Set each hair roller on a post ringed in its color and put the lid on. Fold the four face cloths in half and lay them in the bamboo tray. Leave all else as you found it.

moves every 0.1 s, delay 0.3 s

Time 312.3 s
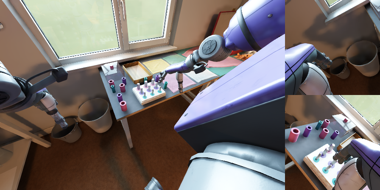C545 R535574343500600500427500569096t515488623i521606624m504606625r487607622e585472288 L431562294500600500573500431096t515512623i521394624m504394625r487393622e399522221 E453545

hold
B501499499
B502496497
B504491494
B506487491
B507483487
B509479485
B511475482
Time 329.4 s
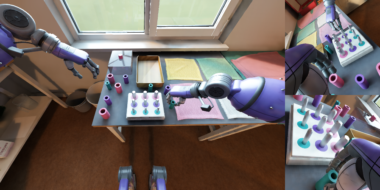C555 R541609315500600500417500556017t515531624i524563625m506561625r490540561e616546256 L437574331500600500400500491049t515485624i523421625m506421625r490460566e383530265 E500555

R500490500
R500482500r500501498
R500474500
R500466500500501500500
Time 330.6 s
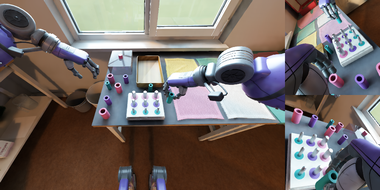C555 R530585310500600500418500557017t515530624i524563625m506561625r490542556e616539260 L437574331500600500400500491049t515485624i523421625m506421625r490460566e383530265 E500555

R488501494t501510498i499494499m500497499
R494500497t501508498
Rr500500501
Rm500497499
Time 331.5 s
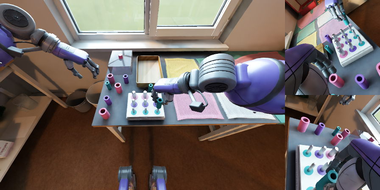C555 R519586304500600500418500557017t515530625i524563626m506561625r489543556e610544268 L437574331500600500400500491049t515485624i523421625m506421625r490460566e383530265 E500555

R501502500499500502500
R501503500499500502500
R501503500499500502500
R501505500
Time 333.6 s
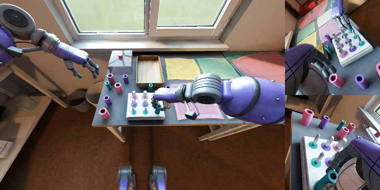C555 R519600304496600498418498557017t515530625i524563626m506561625r489543556e611550263 L437574331500600500400500491049t515485624i523421625m506421625r490460566e383530265 E500555

Rt500498500i500503500m500503500
Rt500498500i500503500m500503500
Rt500493500i500507500m500509500r500498503
Rt500493500i500507500m500509500r500499505
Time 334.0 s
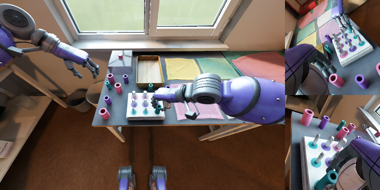C555 R519600304496600498418498557020t515528625i524565626m506562625r489543556e611550263 L437574331500600500400500491049t515485624i523421625m506421625r490460566e383530265 E500555

Rr501499505
Rr501499505
Rr500499504
Rr500499504
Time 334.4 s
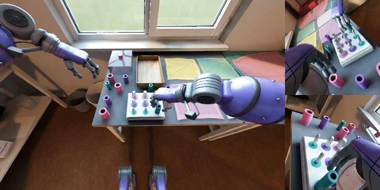C555 R519600304496600498418498557036t514522625i524572626m506572625r489542560e611550263 L437574331500600500400500491049t515485624i523421625m506421625r490460566e383530265 E500555

hold
hold
hold
hold
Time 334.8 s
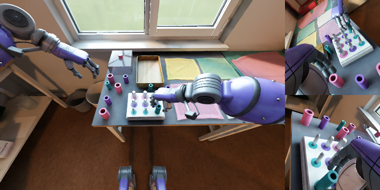C555 R519600304496600498418498557038t514520625i524573626m506573625r490540566e611550263 L437574331500600500400500491049t515485624i523421625m506421625r490460566e383530265 E500555

R500495500t501497500i500503500m500503500
R500490500
R500482500
R499476502
R498474512500496500500e497486512
R496475524500492500500
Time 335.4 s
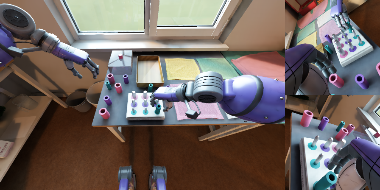C555 R519598304496600498418498557042t515518625i524576626m506575625r490540566e611549264 L437574331500600500400500491049t515485624i523421625m506421625r490460566e383530265 E500555

R494485535500489499500
R492495542501486499500
R492500544501485499500
R492501544501486499500
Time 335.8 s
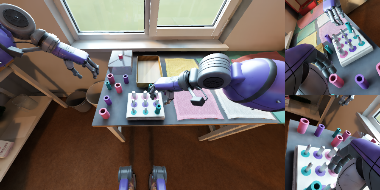C555 R518587309496600498415498552044t515518625i524576626m506576625r490540566e610544269 L437574331500600500400500491049t515485624i523421625m506421625r490460566e383530266 E500555

R492500545502485499500
R493502543502486499500
R494510536502488499500
R495520526502491499500
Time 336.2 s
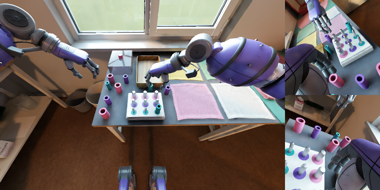C555 R515586328498600498405499532044t515518625i524576626m506576625r490540566e599545281 L437574331500600500400500491049t515485624i523421625m506421625r490460566e383530265 E500555

R498524515e486506507
R500525505
R500525501
R500524500
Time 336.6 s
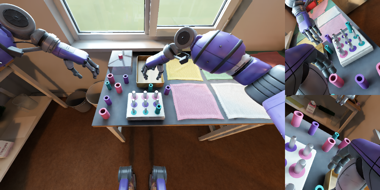C555 R512590344499600499401499514044t515518625i524576626m506576625r490540566e586547290 L437574331500600500400500491049t515485624i523421625m506421625r490460566e383530265 E500555

R500524500
R500523499
R500517500
R500512500
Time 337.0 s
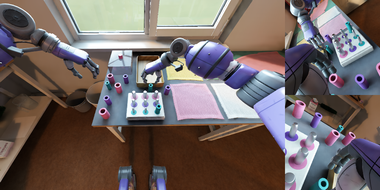C555 R512601345499600500401499514044t515518625i524576626m506576625r490540566e584551289 L437574331500600500400500491049t515485624i523421625m506421625r490460566e383530265 E500555

R500506500
R500502500
R500500500
hold
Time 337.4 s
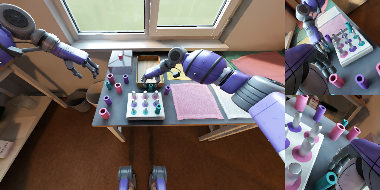C555 R512609345499600500401499514044t515518625i524576626m506576625r490540566e583555288 L437574331500600500400500491049t515485624i523421625m506421625r490460566e383530265 E500555

Rt500505500i500495500m500497500
Rt500507500i500493500m500495500
Ri500493500m500495500
Rt500506500i500492500m500495500
Rt500505500i500493500m500495500
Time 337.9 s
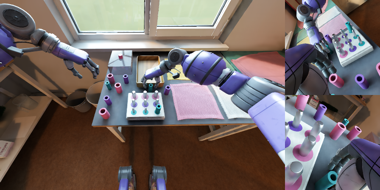C555 R512609345499600500401499514039t515520625i524574626m506574625r490540566e583555288 L437574331500600500400500491049t515485624i523421625m506421625r490460566e383530265 E500555

Rt500505500i500492499m500495500
Rt500505499i500492499m500495500
Rt500501500i500498500m500495500
Rm500495500
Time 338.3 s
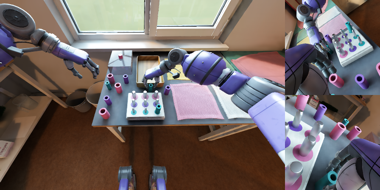C555 R512609345499600500401499514023t515527625i524564626m506568625r490540566e583555288 L437574331500600500400500491049t515485624i523421625m506421625r490460566e383530265 E500555

Ri499499499m500495500
Rm500495500
Rm500494499
Rt500507498i499496499m500499499
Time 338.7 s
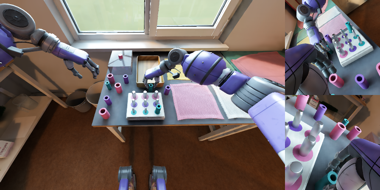C555 R512609345499600500401499514019t515527625i524562626m506561625r490540566e583555288 L437574331500600500400500491049t515485624i523421625m506421625r490460566e383530265 E500555

Rt500512497i499494499m500498498r500500497
Rt500512497
Rr500500497
Rt501509498r500500497
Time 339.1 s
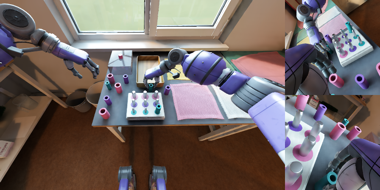C555 R512609345499600500401499514018t515527625i524561625m506559626r490540566e583555288 L437574331500600500400500491049t515485624i523421625m506421625r490460566e383530265 E500555

Ri499494498r500500497
hold
R500499500t502510498m499496499r500501497
R500495500
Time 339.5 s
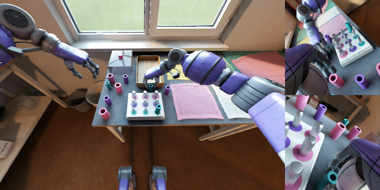C555 R512609345499600500401499514017t514529624i524562626m507560625r490540562e583555288 L437574331500600500400500491049t515485624i523421625m506421625r490460566e383530265 E500555

R500489500r500501497
R500480500t501511497m500497498
R500472500i499493498r500501498
R500463500e505481505
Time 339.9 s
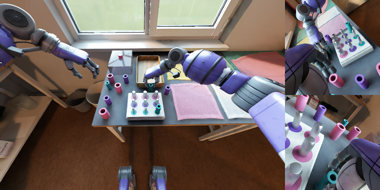C555 R512608345499600500401499514016t515529625i524561626m506559625r490541559e583555288 L437574331500600500400500491049t515485624i523421625m506421625r490460566e383530265 E500555

R500458498r500501499e506478505
R498458490499502500500t502511497m500496499e509480501
R495464480499505500500
R493477467499509500500t502512497i498492497
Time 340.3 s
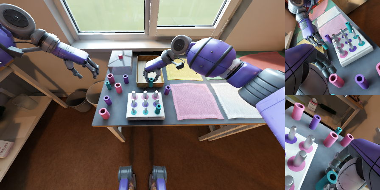C555 R512596345499600500401499514016t514529624i524562626m506559625r490542556e585549290 L437574331500600500400500491049t515485624i523421625m506421625r490460566e383530265 E500555

R492492458499511501500
R491499453499512501500m500496498
R491500452499513501500
R491500454499512501500
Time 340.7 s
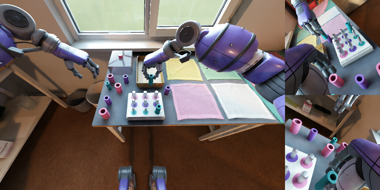C555 R510582337500600500402500521016t515530624i524562626m506559625r490543556e591543288 L437574331500600500400500491049t515485624i523421625m506421625r490460566e383530265 E500555

R491501456499511501500e508501493
R492505463499510501500e505502495
R495508474499507501500
R497511486498503500500
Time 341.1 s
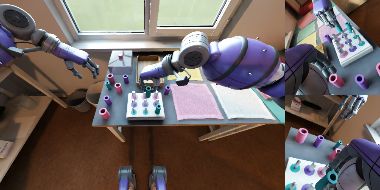C555 R506581314498600500409498541016t515529625i524562625m506559625r490543556e598544282 L437574331500600500400500491049t515485624i523421625m506421625r490460566e383530265 E500555

R499511496
R499506500
R500502500
hold
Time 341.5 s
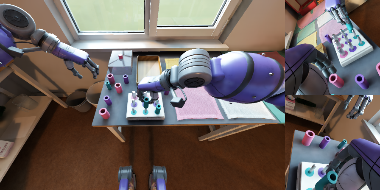C555 R504585304498600498413499549016t515529625i524562625m506559625r490543556e600546280 L437574331500600500400500491049t515485624i523421625m506421625r490460566e383530265 E500555

R500500500
hold
R500502500
R500505500500500501500
R500507500
R500507500
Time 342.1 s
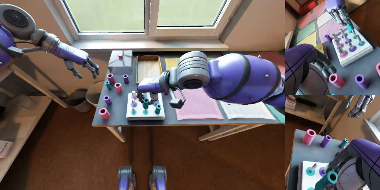C555 R504586304498600498413499549016t515529625i524562625m506559625r490543556e599546280 L437574331500600500400500491049t515485624i523421625m506421625r490460566e383530265 E500555

R500508500
R500509500
R500511500
R500513500
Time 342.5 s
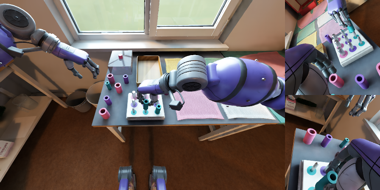C555 R504588304497600498413498549016t515529625i524562625m506559625r490543556e600548279 L437574331500600500400500491049t515485624i523421625m506421625r490460566e383530265 E500555

R500514500
R500514500
R500512500
R500510500
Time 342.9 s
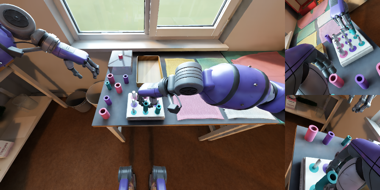C555 R504593304497600498413498549016t515529625i524562625m506559625r490543556e600550278 L437574331500600500400500491049t515485624i523421625m506421625r490460566e383530265 E500555

R500506500
hold
hold
Rt501509498i499494499m500497499
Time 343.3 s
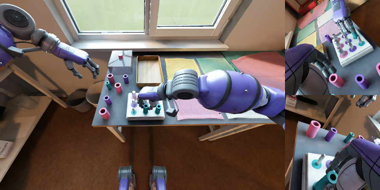C555 R504598304497600498413498549016t515529625i524562625m506559625r490543556e599553276 L437574331500600500400500491049t515485624i523421625m506421625r490460566e383530265 E500555

Rt500503500i500498500m500499500
Rt500499500i500501500m500501500
Rt500499500m500501500
Rt500499499i500502499m500502499
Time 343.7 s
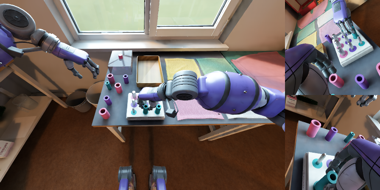C555 R504599304497600498413498549016t515529625i524562626m506559625r490543556e599553276 L437574331500600500400500491049t515485624i523421625m506421625r490460566e383530265 E500555

Rt500498500i500502500m500503500
Rt500495500i500506500m500507500r500499502
Rt500492500i500509500m500511500r500499505
Rt501495500r500499505
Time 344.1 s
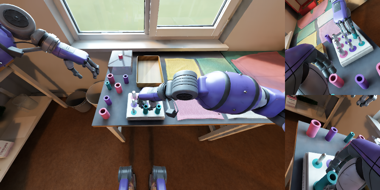C555 R504599304497600498413498549020t514527624i524564625m506561625r490543556e599553276 L437574331500600500400500491049t515485624i523421625m506421625r490460566e383530265 E500555

Rr500499506
Rm500502501r500499505
Rr500499504
Rm500501500
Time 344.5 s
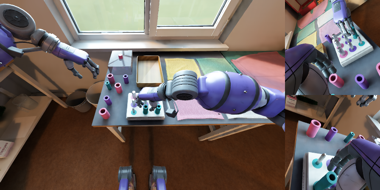C555 R504599304497600498413498549037t515520625i524573625m506572625r490542561e599553276 L437574331500600500400500491049t515485624i523421625m506421625r490460566e383530265 E500555

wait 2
R500496500t500495500i500505500m500505500
R500491500t500494500i500507500m500506500
R500483500m500505500
R501477501t500497500
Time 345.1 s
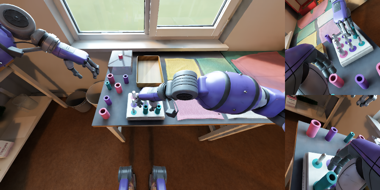C555 R504599304497600498413498549038t515520625i524573625m506573625r490540565e599553276 L437574331500600500400500491049t515485624i523421625m506421625r490460566e383530265 E500555

R508475509500499500500
R516477517500497499500
R524485525500495499500
R528495530500494499500
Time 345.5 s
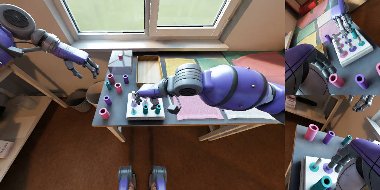C555 R504592304497600498413498549050t515515625i524580625m506579625r490540566e600550278 L437574331500600500400500491049t515485624i523421625m506421625r490460566e383530265 E500555

R530500533500494499500e509489494
R530501533501493499500
R530500532501493500500
R531500533501494499500
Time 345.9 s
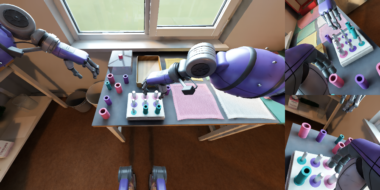C555 R513586314498600498410499543051t515514625i524580625m506580625r490540566e604544276 L437574331500600500400500491049t515485624i523421625m506421625r490460566e383530265 E500555

R530501532501494499500
R529503531501494499500
R523512525501495499500
R516521517501496499500
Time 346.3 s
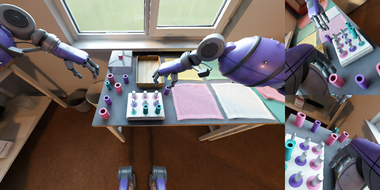C555 R527586329499600499406499534051t515514625i524580625m506580625r490540566e606541275 L437574331500600500400500491049t515485624i523421625m506421625r490460566e383530265 E500555

R508524509
R503524503
R500523500
R499524499e498506500
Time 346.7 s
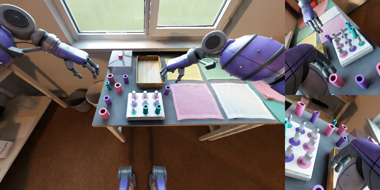C555 R537591340499600500403500526051t515514625i524580625m506580625r490540566e604544276 L437574331500600500400500491049t515485624i523421625m506421625r490460566e383530265 E500555

R500523500
R500521500
R500518499
R500511500
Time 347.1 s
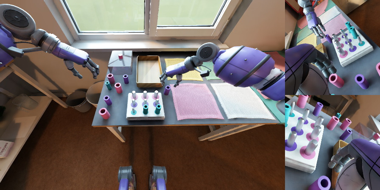C555 R538601340500600500403500526051t515514625i524580625m506580625r490540566e602547276 L437574331500600500400500491049t515485624i523421625m506421625r490460566e383530265 E500555

R500506500
hold
hold
hold
